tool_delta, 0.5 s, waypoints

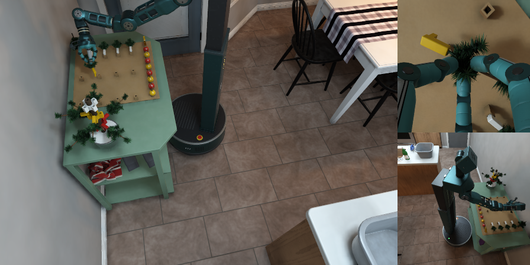R -614 1099 1181, -8 97 -22, -45 16 88, 19, tips 0 -17 152, 16 9 152, -16 9 152. Base. Camera 2048, 2 85 53, 100 -2 0

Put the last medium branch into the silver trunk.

R554446506505536430485t500511494i482490490m518490490 B500500500
